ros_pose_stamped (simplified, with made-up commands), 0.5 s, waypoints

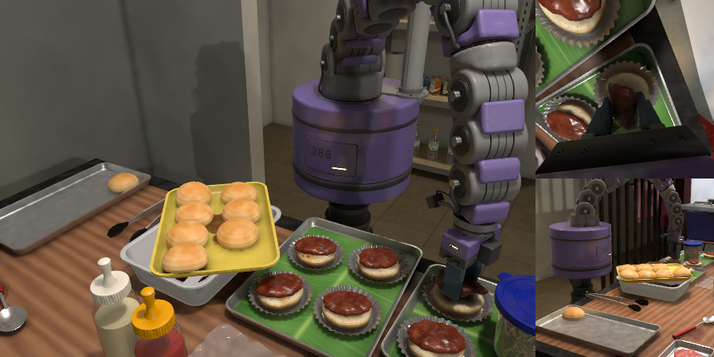R 414 376 52, -1 0 -100, -92 39 0, 42. Base. Camera 1095 409 592, -75 -48 -46, -52 85 -4
pose: {position: {x: 0.4138, y: 0.3755, z: 0.0518}, orientation: {x: 0.551, y: -0.835, z: 0.000, w: 0.003}}
gripper: {position: 0.0416}
base: {forward: 0.0000, left: 0.0000, turn_left: 0.000}

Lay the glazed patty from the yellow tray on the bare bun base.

pose: {position: {x: 0.4134, y: 0.3758, z: 0.0461}, orientation: {x: 0.551, y: -0.835, z: 0.000, w: 0.004}}
gripper: {position: 0.0796}
base: {forward: 0.0000, left: 0.0001, turn_left: 0.000}
